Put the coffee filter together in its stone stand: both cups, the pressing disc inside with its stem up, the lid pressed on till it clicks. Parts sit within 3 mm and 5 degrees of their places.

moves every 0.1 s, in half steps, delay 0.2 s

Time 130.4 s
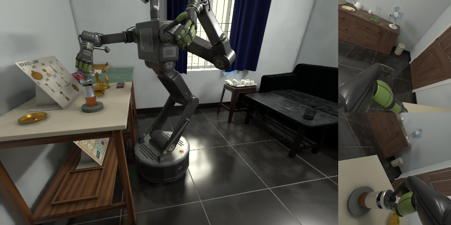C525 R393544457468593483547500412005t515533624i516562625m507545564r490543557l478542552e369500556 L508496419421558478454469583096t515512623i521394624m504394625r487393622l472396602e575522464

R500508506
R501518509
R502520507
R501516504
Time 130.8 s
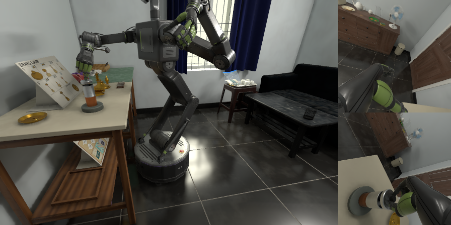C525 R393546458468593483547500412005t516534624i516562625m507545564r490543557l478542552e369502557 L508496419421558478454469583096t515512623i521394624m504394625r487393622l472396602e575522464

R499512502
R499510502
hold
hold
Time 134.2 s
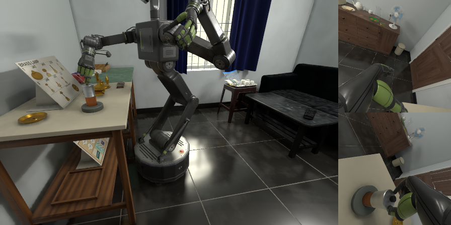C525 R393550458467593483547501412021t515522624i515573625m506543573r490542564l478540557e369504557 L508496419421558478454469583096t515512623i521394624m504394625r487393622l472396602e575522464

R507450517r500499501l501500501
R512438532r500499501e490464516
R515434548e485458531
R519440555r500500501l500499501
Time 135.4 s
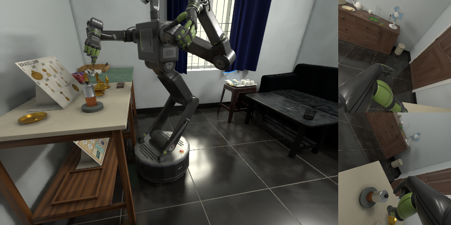C525 R399526474467593483547501412022t515521624i515573625m506543574r490540566l479539560e365491568 L508496419421558478454469583096t515512623i521394624m504394625r487393622l472396602e575523463

hold
hold
hold
R499498502
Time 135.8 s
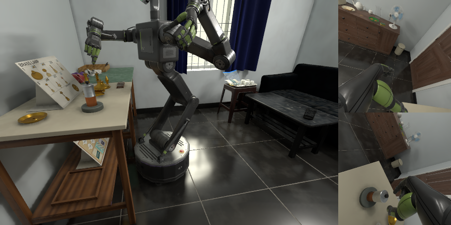C525 R399526474467593483547501412022t515521624i515573625m506543574r490540566l479539560e365491568 L508496419421558478454469583096t515512623i521394624m504394625r487393622l472396602e575523463

hold
hold
hold
hold
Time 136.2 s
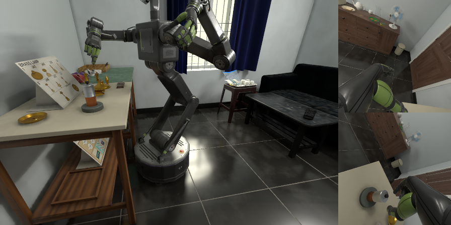C525 R399526474467593483547501412022t515521624i515573625m506543574r490540566l479539560e365491568 L508496419421558478454469583096t515512623i521394624m504394625r487393622l472396602e575523463

done
